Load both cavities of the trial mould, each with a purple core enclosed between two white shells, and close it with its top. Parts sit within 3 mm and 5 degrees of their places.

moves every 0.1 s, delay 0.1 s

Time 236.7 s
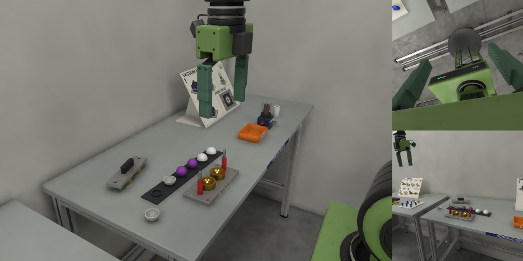C524 R514545385500600500561500579104e572392339

hold
B500500496
B500500484
B500500468
B500500454
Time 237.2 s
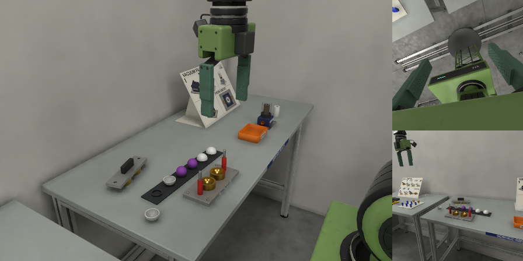C524 R516545387500600500564500577104e572392339

B500500442
B500500434
B500500430
B500500430
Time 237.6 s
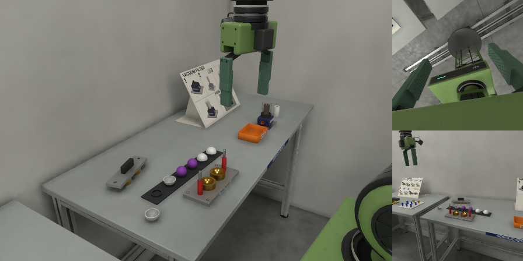C524 R529545400500600500577500564104e575392343

B500500434
B500500442
B500500452
B500500466
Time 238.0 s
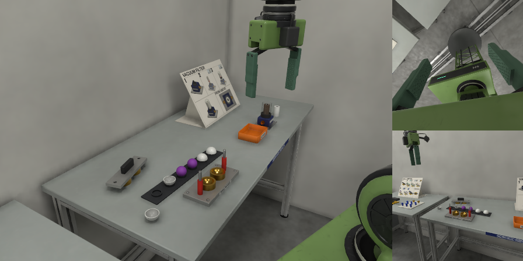C524 R544545411500600499587500549104e579392346

B500500482
hold
hold
hold
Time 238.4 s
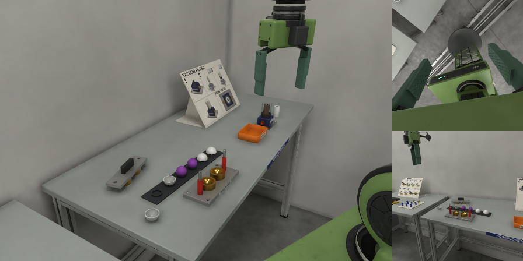C524 R548545413500600500590500544104e580392347

hold
hold
R494506506501498500500
R488512513502497500500
R478521523503495501500
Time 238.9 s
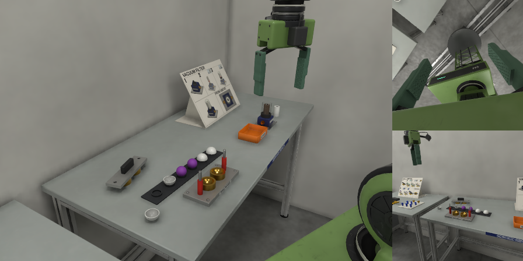C524 R547545413500600500589500546104e579392349

R472528528504492502500
R467534529505491502500
R464536527505491502500
R463536524505491502500
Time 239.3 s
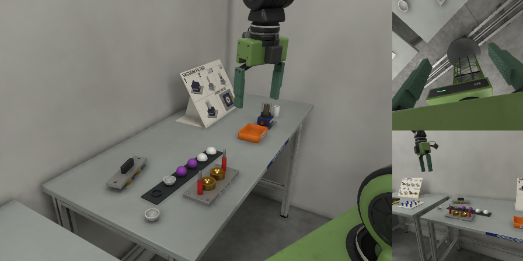C524 R536557425498600505584498554104e567395368

R462537522505491503500
R461539519504490504500
R462540516504490504500
R462541513504491503500
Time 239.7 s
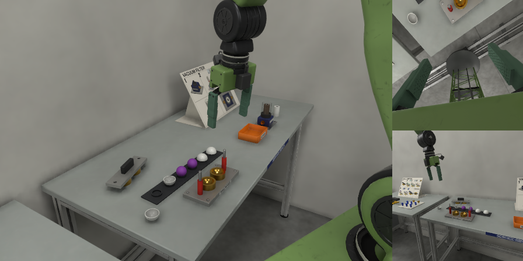C524 R520573434494599511576498565104e549404390

R461541510504491503490
R461541507504491504500
R463541504504491505480
R463542500503491505500
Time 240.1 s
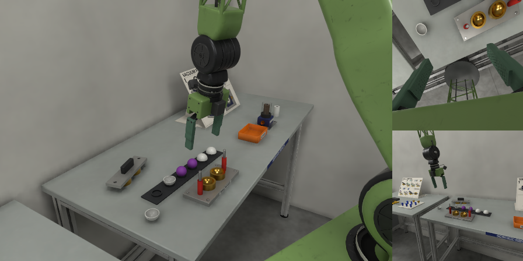C524 R503591439488598515566497575095e529416407

R463543498503491505490
R463544495503491505500
R465544492503491505487
R466544489502491506500
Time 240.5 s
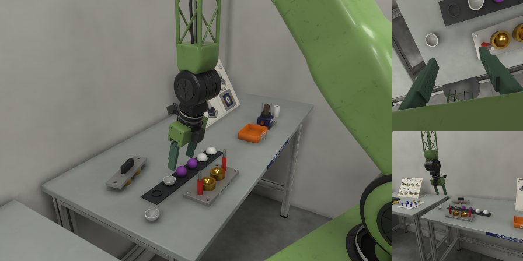C524 R487609438479596517556498583074e508433420

R467545486502491506487
R470543484502492505500
R472540483501492505500
R479531486501494505500
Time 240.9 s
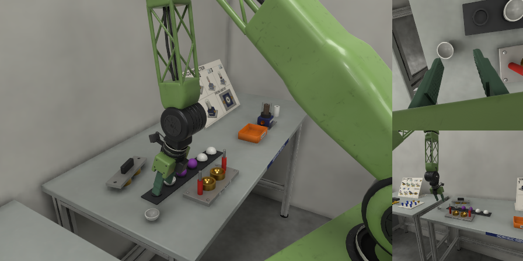C524 R473628433470594517545499589053e487453427

R487521490501496503500
R494510494500498502500
R498503498
hold
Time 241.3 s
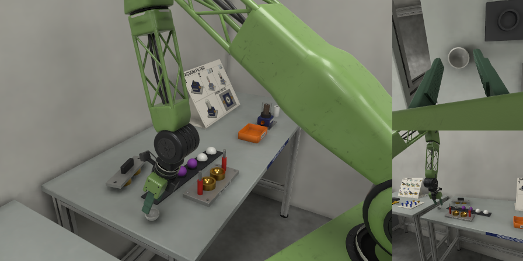C524 R467638428465592515539500592053e477465429

hold
R499507501
R498514501
R496516501
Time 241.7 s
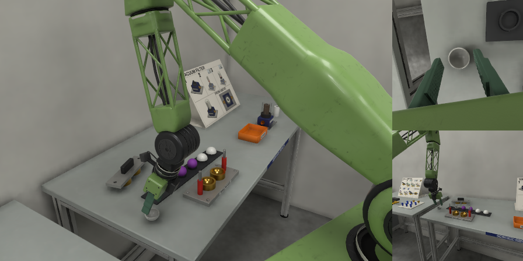C524 R467639428464592515539500592053e476467430

R496512501
R498508501
R499505501
hold
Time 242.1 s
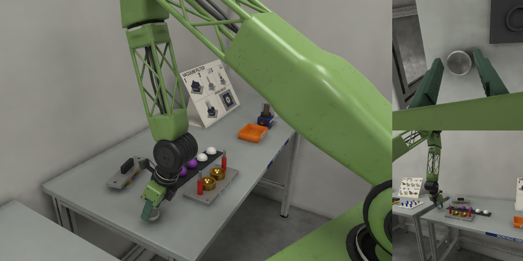C524 R465645429464592515539500592053e473473432

hold
R500500500500500500488
hold
hold
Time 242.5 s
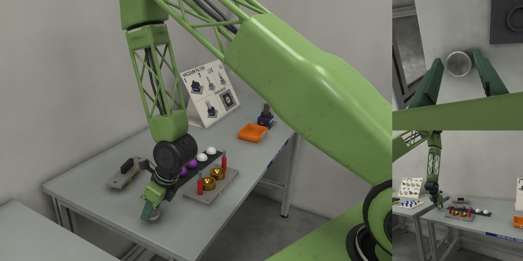C524 R465645429464592515539500592053e473473432

hold
hold
hold
R500491501
R502482504
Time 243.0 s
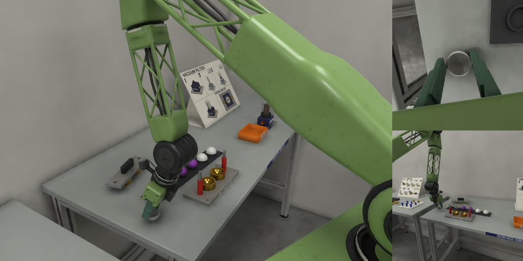C524 R465645429464592515539500592043e473473432

R510477516
R518479530500499500500
R523482540
R525486543
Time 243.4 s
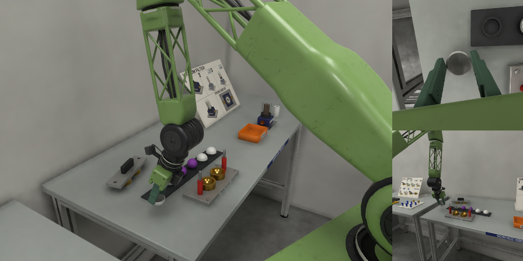C524 R471636438464592515538500592043e483463435

R526491544
R526492544500499499500
R527491544
R529491541
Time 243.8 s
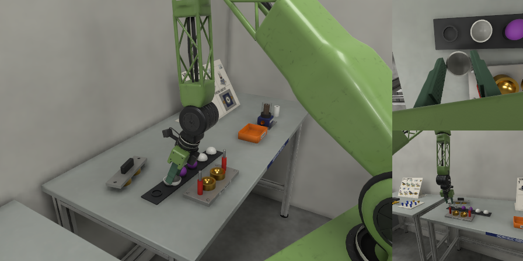C524 R482631457465592514537500593043e502458446

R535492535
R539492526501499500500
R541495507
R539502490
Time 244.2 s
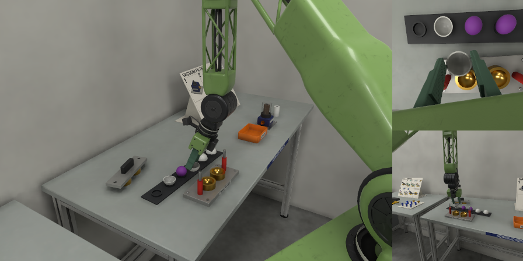C524 R498628470464592514537500593043e521454454

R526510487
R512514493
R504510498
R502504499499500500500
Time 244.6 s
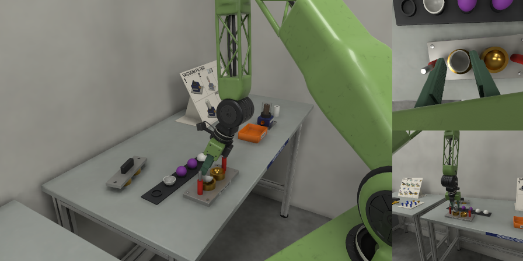C524 R507632466464592515536499593041e528457461

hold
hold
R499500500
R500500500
